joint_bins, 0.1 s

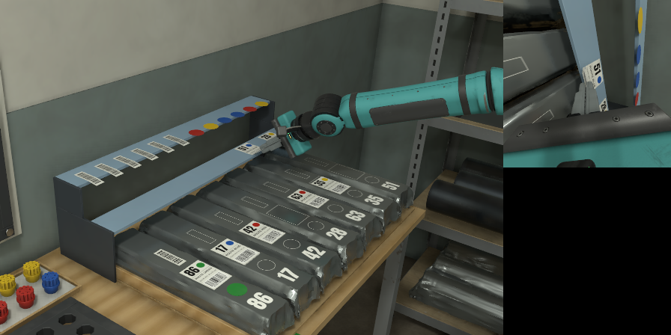R joints 6 7 102 -26 21 121, 882 -120 137, 75 -23 -62, 59 -19 79, 0. Camera 509 1312 782, 25 -87 -43, -95 -30 5

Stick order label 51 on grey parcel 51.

128 127 125 132 131 124 0
